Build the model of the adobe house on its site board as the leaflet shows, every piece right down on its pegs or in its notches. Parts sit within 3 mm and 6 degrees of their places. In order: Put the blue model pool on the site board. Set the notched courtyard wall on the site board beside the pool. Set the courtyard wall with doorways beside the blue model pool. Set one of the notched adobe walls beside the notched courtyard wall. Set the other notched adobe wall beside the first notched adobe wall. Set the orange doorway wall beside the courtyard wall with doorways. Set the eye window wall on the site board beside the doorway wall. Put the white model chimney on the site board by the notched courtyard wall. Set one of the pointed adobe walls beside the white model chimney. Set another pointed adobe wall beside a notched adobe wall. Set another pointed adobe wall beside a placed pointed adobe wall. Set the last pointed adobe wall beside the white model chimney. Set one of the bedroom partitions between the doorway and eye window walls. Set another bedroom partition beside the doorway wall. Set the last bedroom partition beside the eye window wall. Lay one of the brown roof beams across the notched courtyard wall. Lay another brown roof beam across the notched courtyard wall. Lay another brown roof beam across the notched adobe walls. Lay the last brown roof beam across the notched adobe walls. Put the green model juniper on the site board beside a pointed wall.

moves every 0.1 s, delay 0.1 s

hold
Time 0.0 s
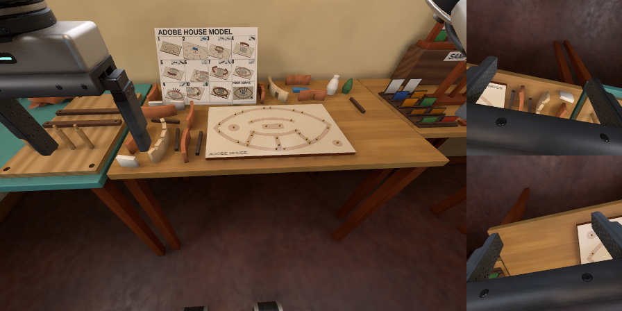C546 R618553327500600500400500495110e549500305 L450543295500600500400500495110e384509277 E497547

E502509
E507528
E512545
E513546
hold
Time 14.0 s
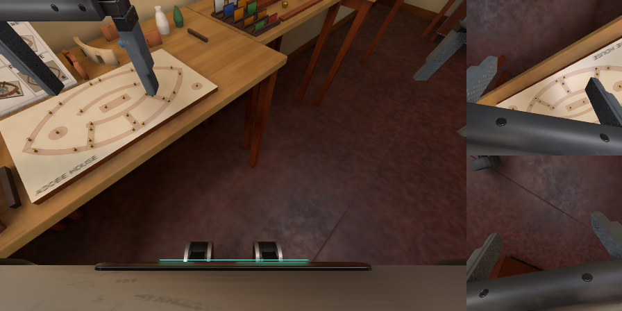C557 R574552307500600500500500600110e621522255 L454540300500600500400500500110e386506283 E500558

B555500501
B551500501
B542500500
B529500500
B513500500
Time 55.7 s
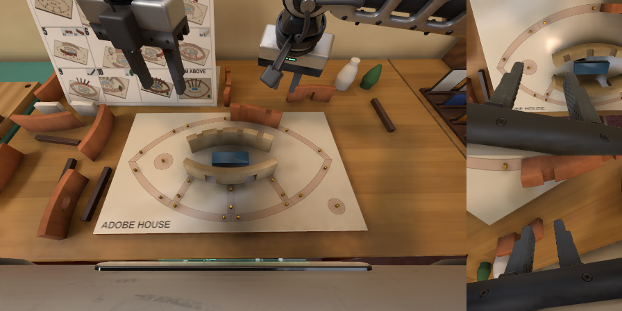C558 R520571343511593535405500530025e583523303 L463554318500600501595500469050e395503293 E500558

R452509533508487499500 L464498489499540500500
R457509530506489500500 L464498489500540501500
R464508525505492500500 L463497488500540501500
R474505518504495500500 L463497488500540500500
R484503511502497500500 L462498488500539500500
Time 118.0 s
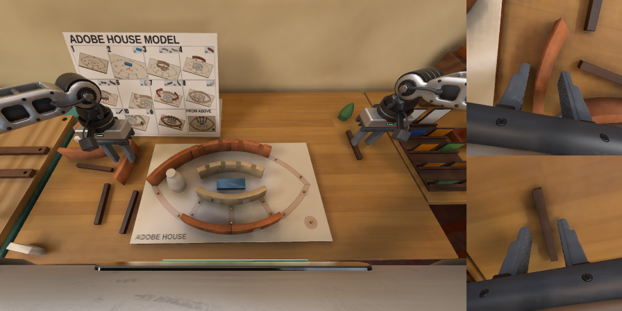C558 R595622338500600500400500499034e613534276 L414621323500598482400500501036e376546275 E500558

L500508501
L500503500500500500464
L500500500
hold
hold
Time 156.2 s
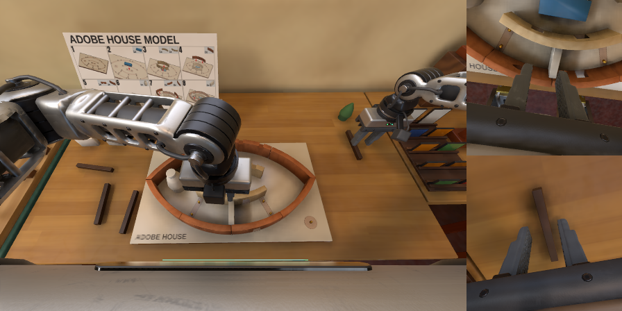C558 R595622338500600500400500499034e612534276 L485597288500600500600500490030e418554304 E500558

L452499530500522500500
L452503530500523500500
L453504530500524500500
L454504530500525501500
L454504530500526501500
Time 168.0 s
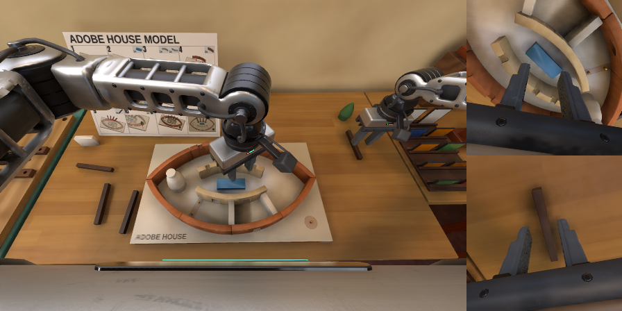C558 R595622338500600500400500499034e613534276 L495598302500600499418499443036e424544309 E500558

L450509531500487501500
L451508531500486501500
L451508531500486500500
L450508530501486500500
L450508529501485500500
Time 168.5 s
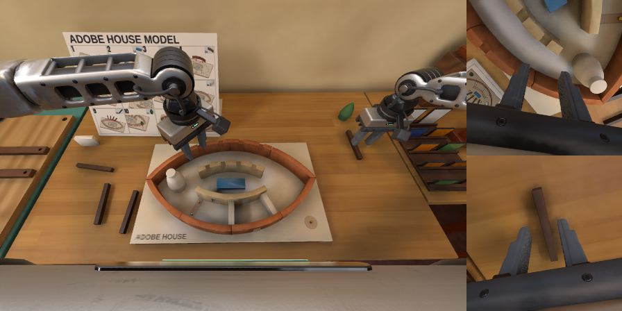C558 R595622338500600500400500499034e613534276 L470602318500600499433499426036e399543299 E500558

L449508528500485500500
L447508524500486501500
L446508519500486501500
L445508515501485500500
L443508512501486500500
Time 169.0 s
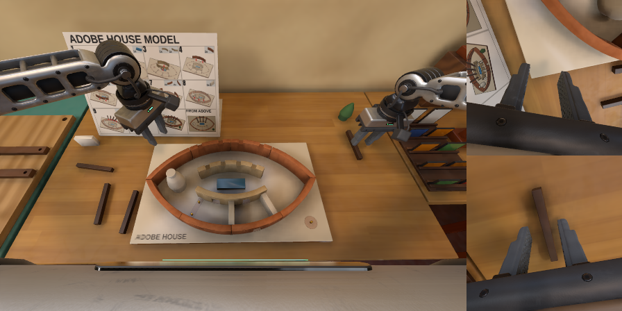C558 R595622338500600500400500499034e613534276 L438607333500600499459499409036e385542287 E500558

L442507510500487500500
L443507508500487500500
L443508508500487501500
L442508508501488501500
L442508508501489500500
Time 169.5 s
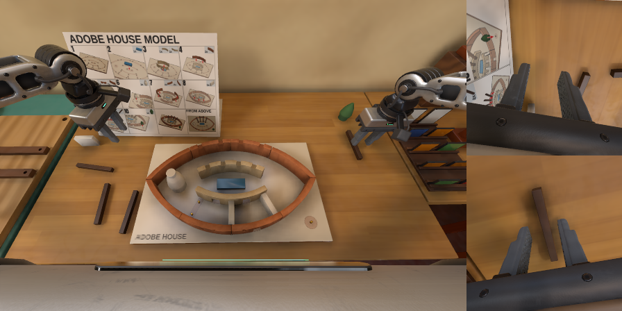C558 R595622338500600500400500499034e613534276 L407611339500600499484499401036e376541276 E500558

L444507508500491500500
L451506507500493501500
L461506506500495501500
L472504504500496500500
L483502502
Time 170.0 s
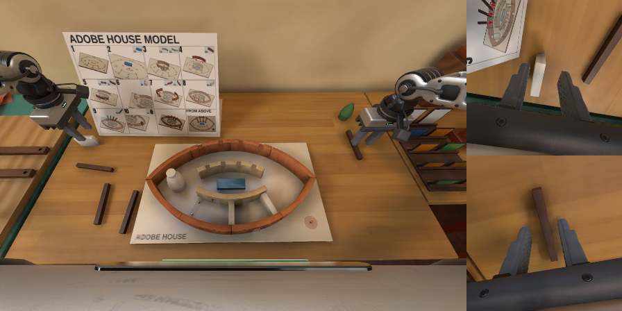C558 R595622338500600500400500499034e613534276 L378615343500600500500500400036e375541274 E500558

L493501501
hold
L500500500
hold
L500505500500499501500
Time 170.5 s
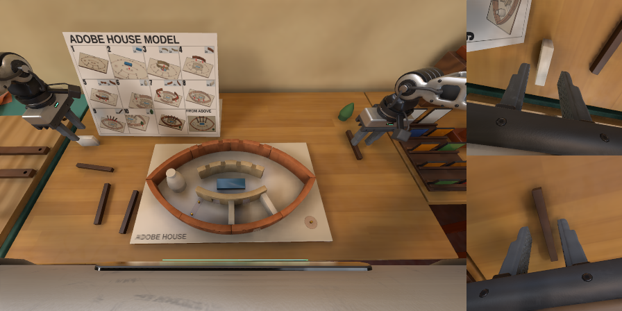C558 R595622338500600500400500499034e613534276 L374616344501600500502500400036e375542274 E500558

L500517500
L500525500500499500500
L500525500
L500518501
L501509500
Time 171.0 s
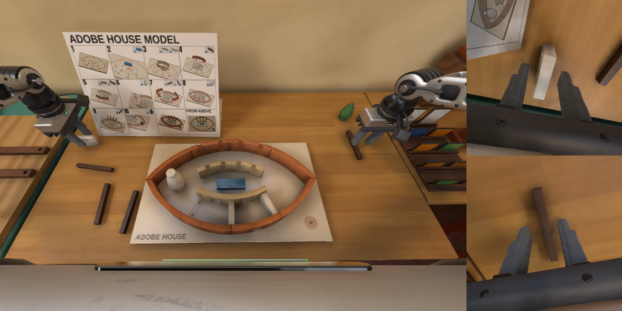C558 R595622338500600500400500499034e613534276 L374623344500600500504500400036e377546276 E500558

L501502500501500500464
hold
hold
hold
L501495499
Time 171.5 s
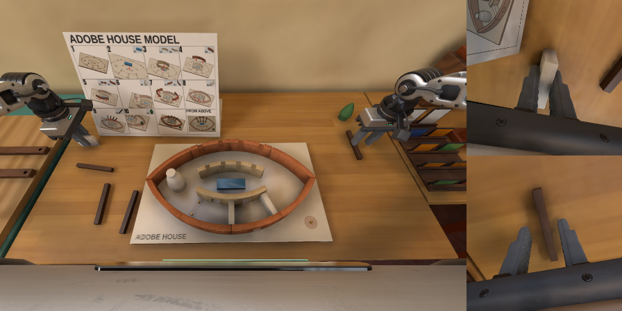C558 R595622338500600500400500499034e613534276 L374627344500600500503500400013e377546276 E500558

L504487497
L513480492500498500500e491486491
L528477484499495500500
L540477477499491500500
L545480473500488500500
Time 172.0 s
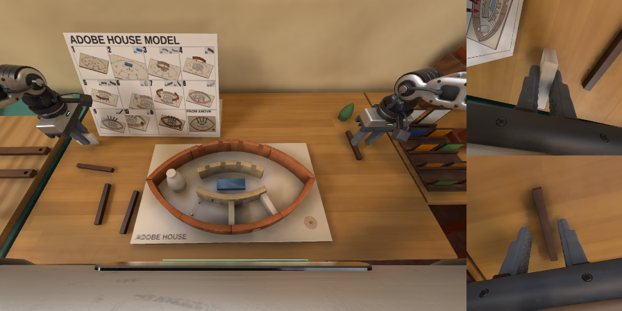C558 R595622338500600500400500499034e613534277 L380620340500600500507500400013e374542272 E500558

L547482473500486499500
L548483473499485499500
L548483473499484499500
L548483472500482500500
L547483472500481500500
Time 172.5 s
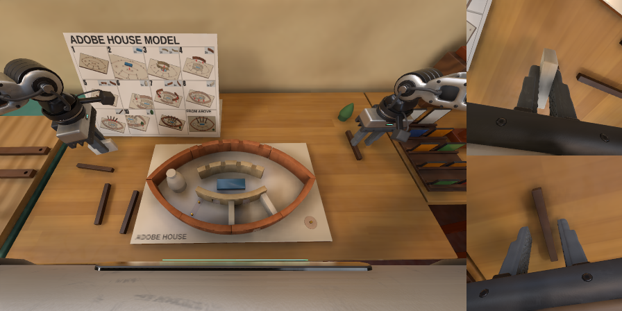C558 R595622338500600500400500499034e612534277 L406609325500600500533500406013e370538264 E500558

L547483473499482499500
L548484473499482499500
L548484473500481500500e509501520
L547483473500481500500
L547483473499482500500
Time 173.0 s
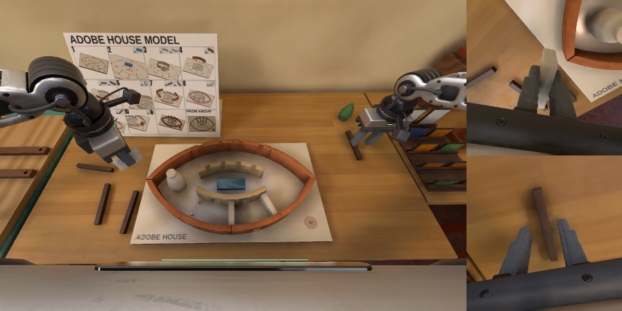C558 R595622338500600500400500499034e613534277 L432600309500600501564501423013e372538270 E500558

L547484472499483499500
L547485472500484499500
L547492473500485500500
L545506475499486500500
L536522479499489500500
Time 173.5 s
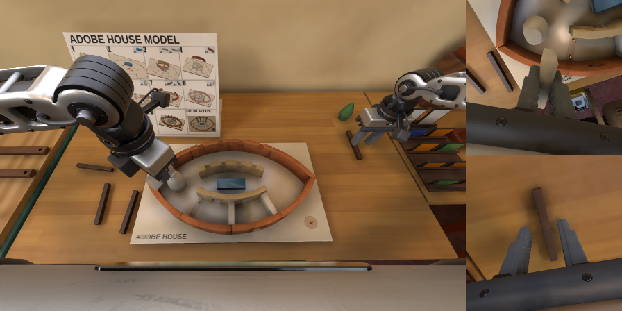C558 R595622338500600500400500499034e613534276 L456592295500600501583501444013e387543289 E500558

L520534488500493499500
L507536495500496499500
L501528498
L500517500
L500508501
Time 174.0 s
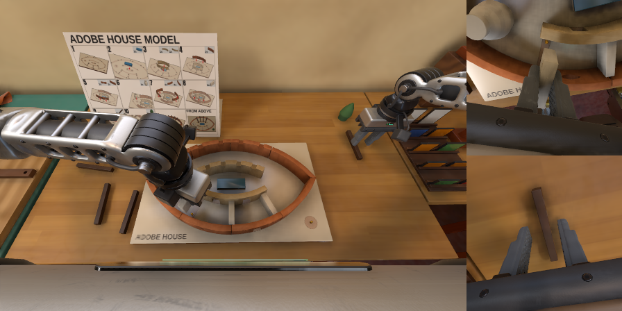C558 R595622338500600500400500499034e613534276 L469607287500600500590500457013e397554294 E500558

hold
hold
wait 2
L500500501
L500502501
L500504500
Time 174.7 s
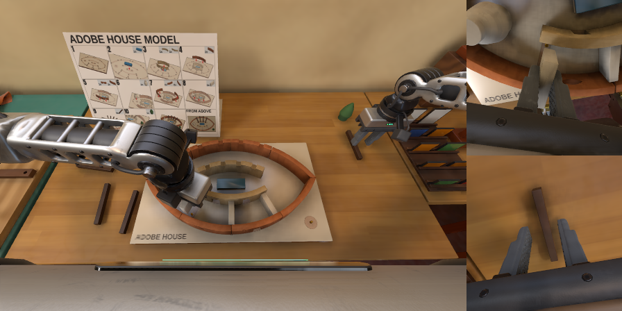C558 R595622338500600500400500499034e613534276 L469609288500600500590500457013e397555293 E500558

L500504500e501498501
L500504500
L500504500
L500503500
L500504500
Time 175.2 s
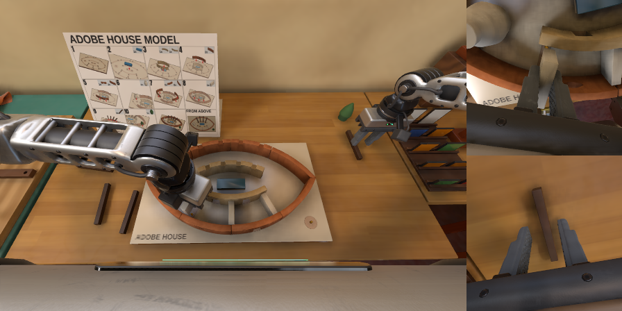C558 R595622338500600500400500499034e613534276 L469611288500600500590500457013e397555293 E500558

L500505500
L500505500
L500505500
L500505500
L500506500
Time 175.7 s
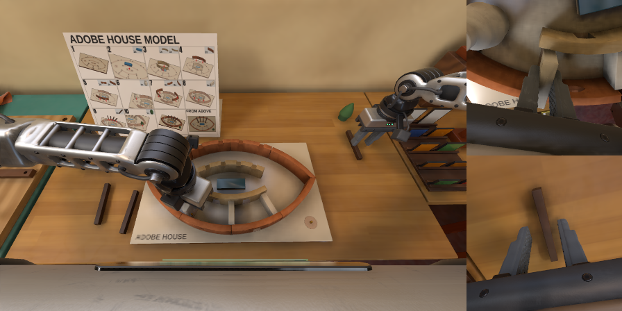C558 R595622338500600500400500499034e613534276 L469614288500600500590500457013e397556292 E500558

L500506500
L500505500
L500505500
L500506500
L500506499
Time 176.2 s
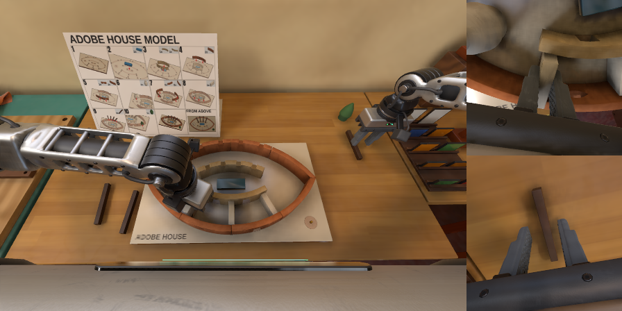C558 R595622338500600500400500499034e613534276 L469617288500600500590500457013e397558292 E500558

L500505499
L500505500
L500505501
L500505501
L500505500
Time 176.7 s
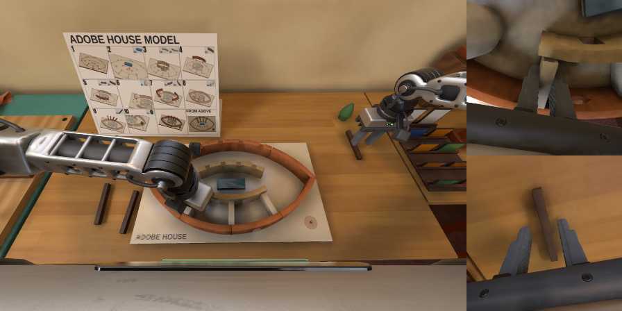C558 R595622338500600500400500499034e613534276 L469620288500600500590500457013e397559291 E500558

L500505499
L500504500
L500504500
L500504500
hold
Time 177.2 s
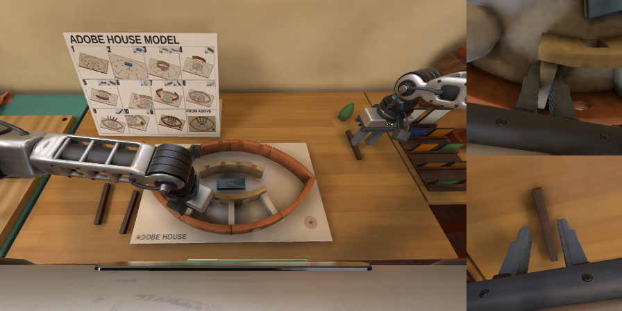C558 R595622338500600500400500499034e613534276 L469623288500600500590500457013e397560290 E500558

hold
L500500500
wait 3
L500500500500500500515
L500500500500500500511
hold
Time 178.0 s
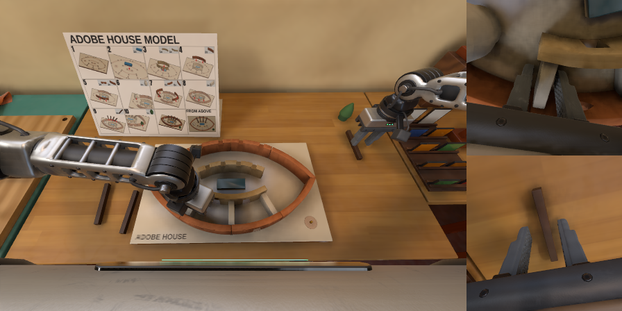C558 R595622338500600500400500499034e613534276 L469623288500600500590500457028e397561290 E500558

hold
R500503502 L500496500
R500510507 L500486500
R500516510 L499472501
R500518508 L498457502
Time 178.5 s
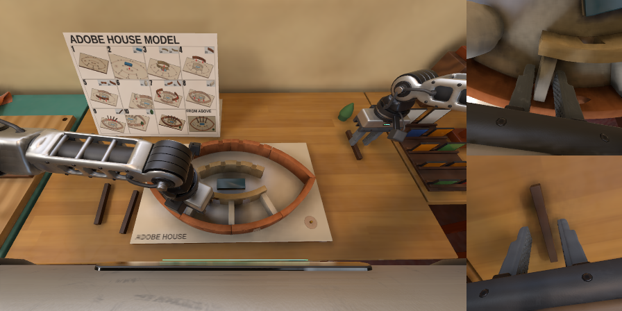C558 R595625340500600500400500499034e611535278 L469619288500600500590500457024e397559291 E500558

R500515504 L490451504500504500510
L473459510499511501500
R500501500500500500466 L458474516499518501500
L450494520500522500500
L448508521500524500500
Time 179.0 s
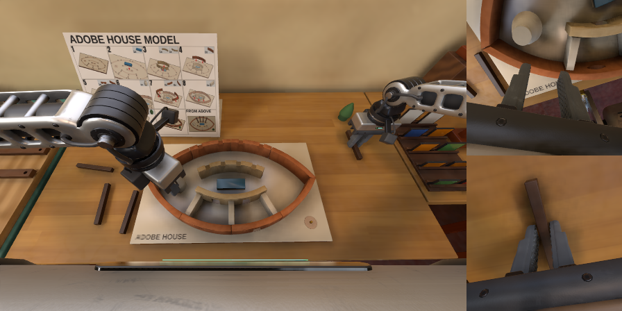C558 R595630342500600500400500499011e609538281 L455599294500600500580500440034e386546288 E500558

L448514521500526500500
L449514520500527500500
L449514520500528500500
R499497500 L449514520500528500500
R495488499 L449514520501528500500
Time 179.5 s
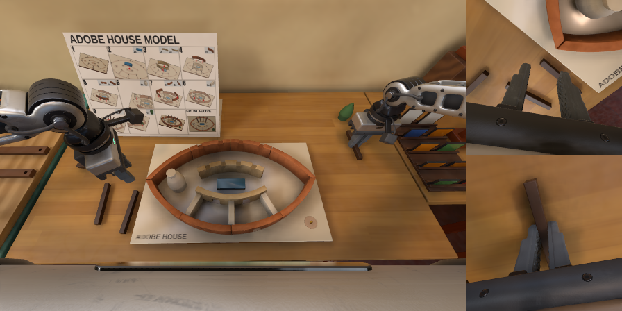C558 R595630342500600500400500499011e609538281 L429605304500600499546499411034e370538265 E500558

R485480497500501500500 L449514521501527500500
R468477493500503500500 L448514521500526501500
R454478489500504500500 L450515520500523501500
R446480488500506500500 L455518518501518500500
R444483487500507501500e491491513 L465519514501513500500
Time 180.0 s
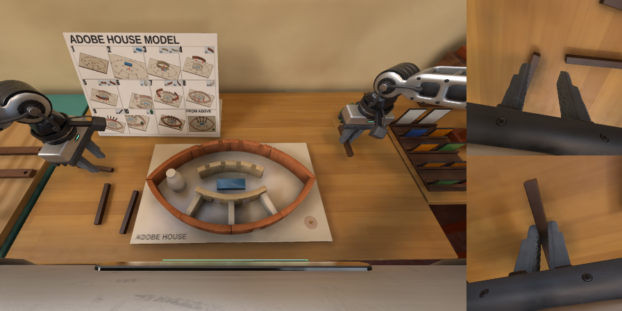C558 R579619338501600501400501504011e610534280 L398615316500600500496500400034e367536256 E500558

R443484487499508501500 L480519508500508500500
R444484487499508500500 L493516504500504500500
R444484487500509500500 L498508501e501499504
R444484487500509501500 L500502500
R444484487500509501500
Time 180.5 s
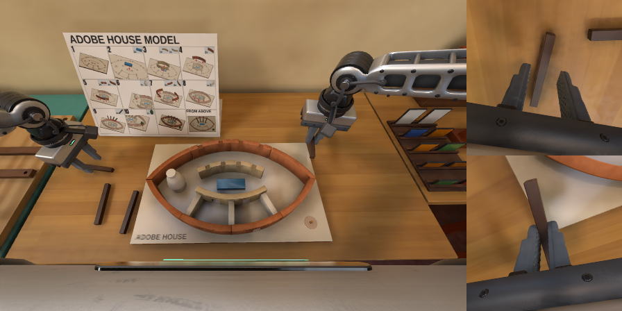C558 R551611332501600500402501518011e603530289 L391622319500600500485500401034e367538258 E500558

R444485487500508500500
R443486487500507500500 L500500500
R447493488499507500500e464498523
R456508490499505501500e467504518
R470519494500503501500
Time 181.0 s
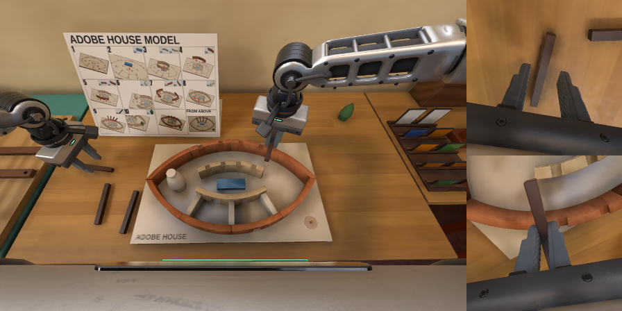C558 R517604324501600500406501533011e585529303 L391622320500600500485500401034e367537258 E500558

R486521497
R496516499
R500508500
hold
hold
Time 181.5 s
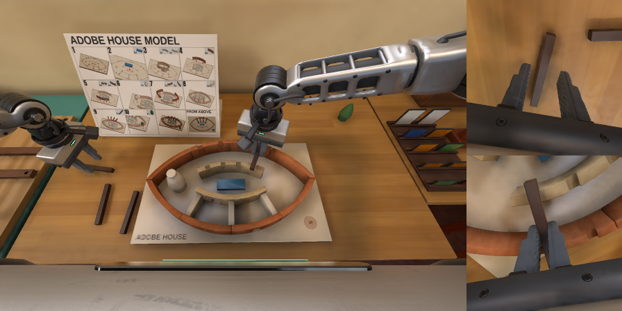C558 R512612323500600500406500535011e578534306 L391623320500600500485500401034e367537258 E500558

hold
R500502500503501507500
R500504501505501513500
R501503500506500516500
R500502500506500515500
R499503500503500509500
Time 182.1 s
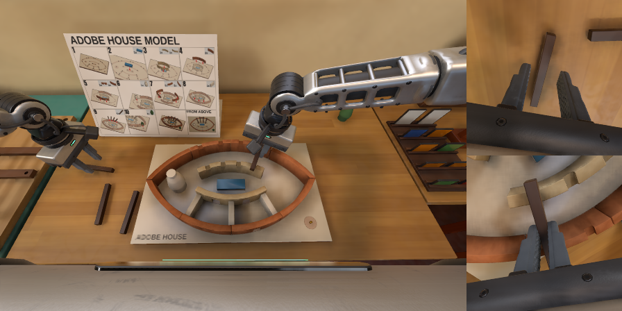C558 R512614323484599506408483535011e586536301 L391623320500600500485500401034e367537258 E500558

R500503500501500503500
R502502500
R503501499500500499500
R502501499497500494500
R501501500495500488500
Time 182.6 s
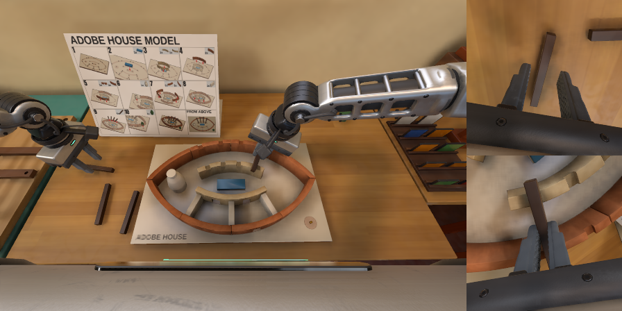C558 R512615323476597510410474535011e591538298 L391623320500600500485500401034e367537258 E500558

R501502500494500484500
R500502500494500484500
R500502500497500490500
R499503500499500497500
R499503500
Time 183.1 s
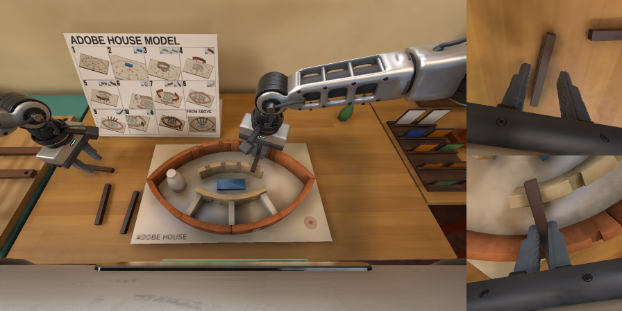C558 R513616323500600500407500535011e578536306 L391623320500600500485500401034e368537258 E500558

R499503500
hold
hold
R500500500
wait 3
R500500500500500500514
R500500500500500500511
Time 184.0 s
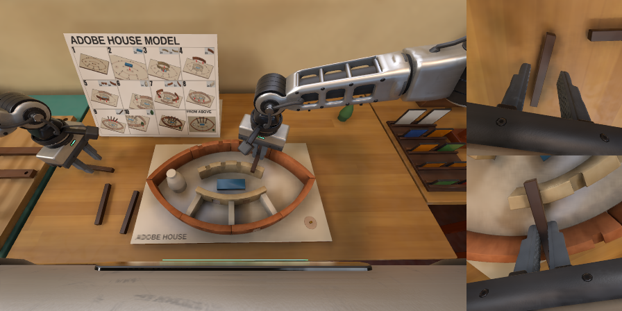C558 R512616323500600500407500535011e578536306 L391623320500600500485500401034e367537258 E500558

hold
hold
R500496500 L498503500
R499487500 L493510501
R503476503501501500540 L490515502
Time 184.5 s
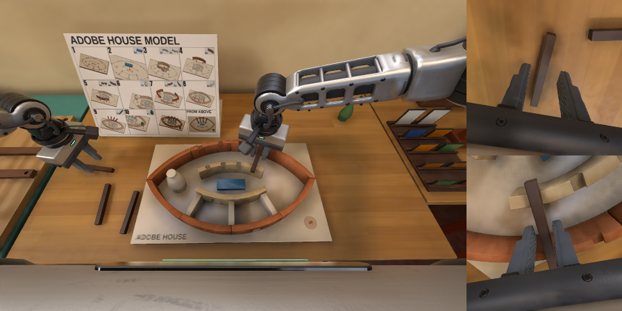C558 R512616323500600500406500535022e578536306 L390623320500600500485500401034e367537258 E500558

R514465509501503499540 L493517501
R527464517502505499526 L497514500
R540477524503507499500 L499507500
R548490529504509498500 L499502500500500501466
R551497532505511497500
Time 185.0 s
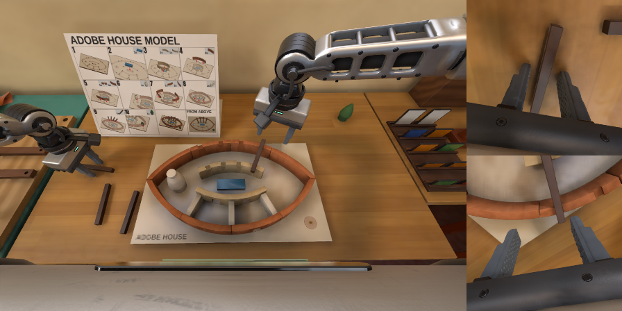C558 R523600330501600504409500542063e587528301 L387630320500600500485500401034e368540260 E500558

R552501532506513496500
R553502532506514496500
R552502531506514495500e511497491
R552502531506514495500
R552501532506514495500 L500495500
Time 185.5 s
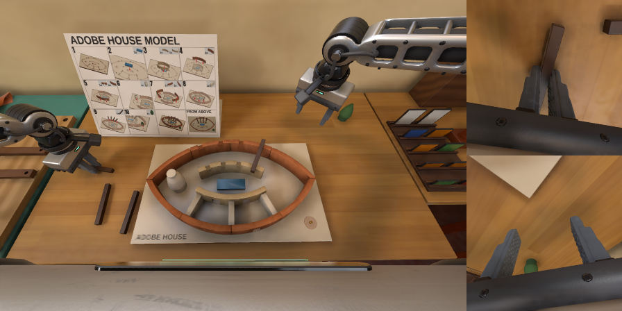C558 R552600348511599513422500563063e598526294 L387630320500600500485500401011e368540260 E500558

R553501531505514494500 L501484501
R553501530505513494500 L509475504500501500500
R553502530504512495500 L525470511500506500500
R550504529503511496500 L540471518500512500500
R543507527503508496500 L551480523500516500500
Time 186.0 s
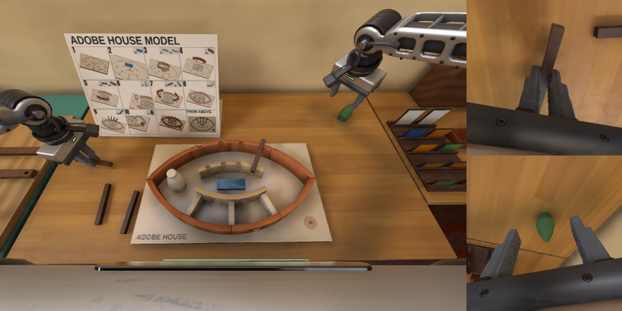C557 R582601365524596517441500581063e599528293 L392621323500600500481500402011e368538260 E500558

R534511521503505497500 L555489523499519500500
R519515512502503498500 L556492522499522500500e521504539
R507514505 L556492518500523499500
R500508502 L557492511500523499500
L558492502501524500500
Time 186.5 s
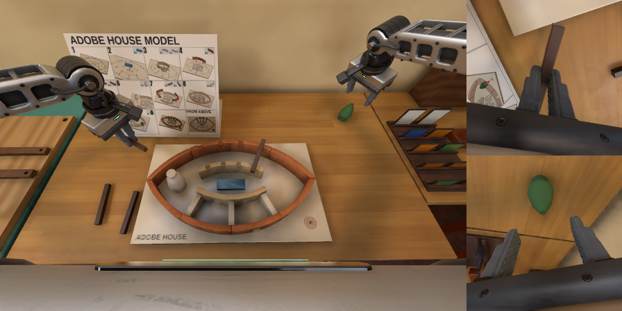C558 R598607374530594517450500586063e594533297 L422613334500600500446499416011e378541280 E500558

L558492493501524500500
L557493486500523500500
L557493481500521499500
L555494479500519499500
L550498481499515500500
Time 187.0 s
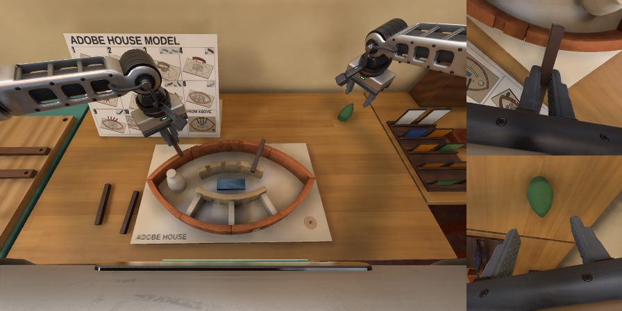C558 R597608374530594518449500586063e594534297 L454609329500600501415500447011e392543294 E500558

L540505484499511500500
L525512490500506500500
L511513496
L503507499500500499500
L500502500
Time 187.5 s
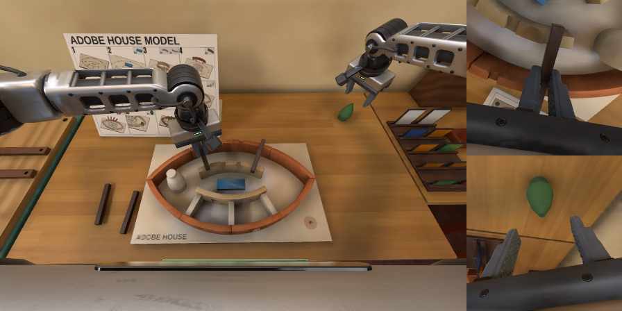C558 R597608374530594518449500586063e594534297 L472611322499600500407499463011e404547301 E500558

hold
hold
L500501500497500507500
L500503500494500514500
L500503500494500517500
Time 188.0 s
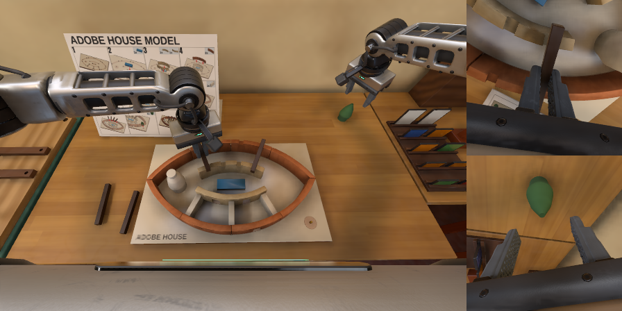C558 R597607374530594518449500586063e594534297 L472613322496600498407496463011e407547302 E500558

R501500500 L500503500494500515500
L500503500496500509500
L500502500
L501502500
L503501501501500499500
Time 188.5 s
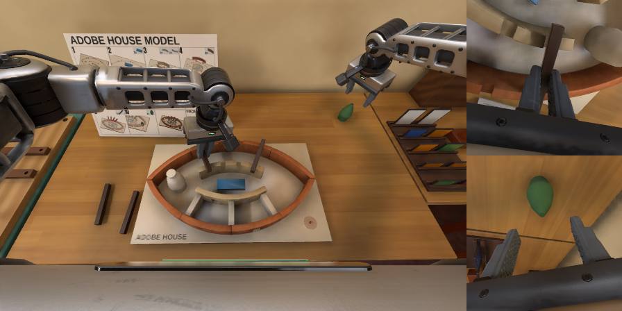C558 R597608374530594518449500586063e594534297 L472614322475596490411473464011e419547307 E500558

L503501501503500494500
L501501500505500488500
L500502500506500484500
L500502500506500484500
L499502500504500490500
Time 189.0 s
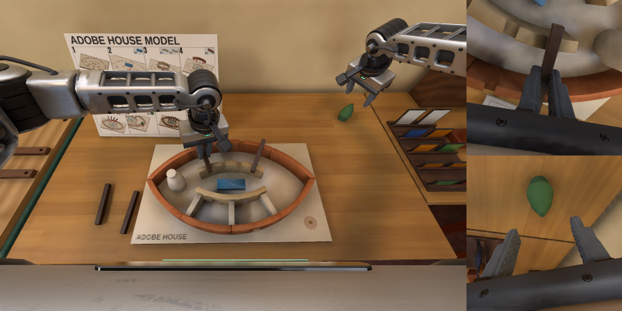C558 R598607374530594518449500586063e594534297 L473615323487599495408487463011e410548304 E500558

L499502500
L500503500
L500503500
hold
hold
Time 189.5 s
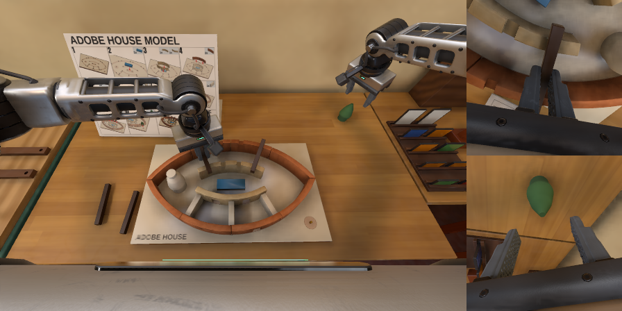C558 R598608374530594518449500586063e594534297 L473616323500600500407500463011e405549301 E500558

L499501500500500500515
L499501500500500500511
hold
hold
L500494500
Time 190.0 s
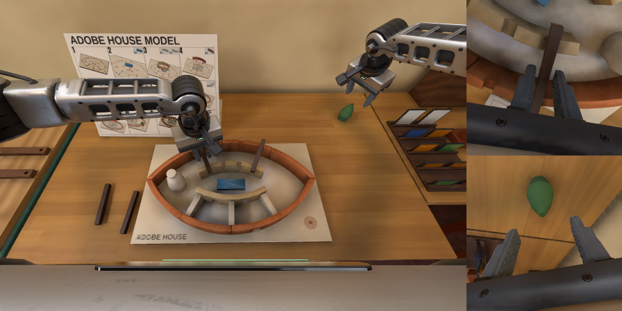C558 R598608374530594518449500586063e594534297 L473617323500600500407500463022e405549301 E500558

L500484500
L493473498500500500512
L482465494499501500500
L467472489499502500500
L453489484500504500500
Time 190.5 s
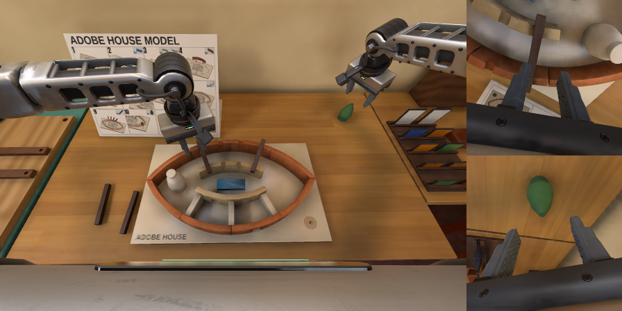C558 R597608374530594518449500586063e594534297 L467604321500600500407500464034e400543300 E500558

L446503482500505500500
L445510482500506500500e458493458
L445513482500506500500e463492455
L445513482499506500500e467492452
L445513482499507501500
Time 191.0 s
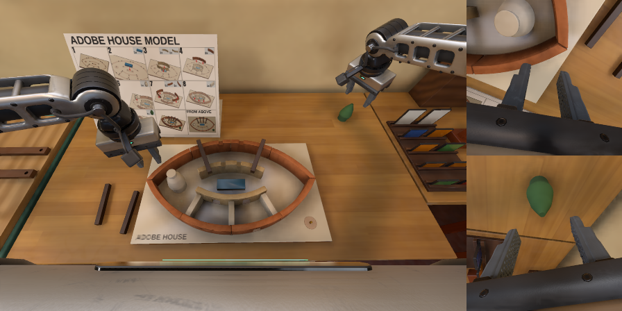C558 R598608374530594518449500586063e594534297 L437607311500600500403500474034e377539279 E500558

L445512481500507501500
L447513478500506500500
L450513473500506500500
L460515469500505500500
L476517465500504500500
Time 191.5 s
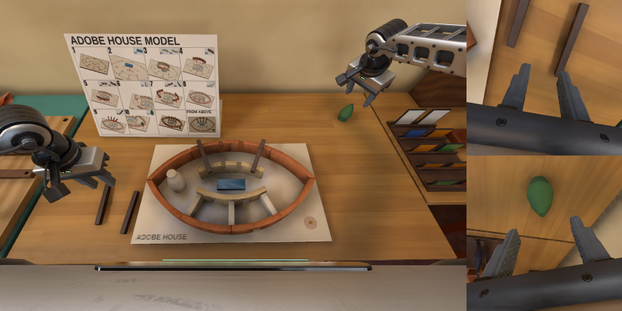C558 R598608374530594518449500586063e594534297 L408614298500600500401500486034e365533250 E500558

L488518472
L496518486500501501500
L499514496
hold
L500501500
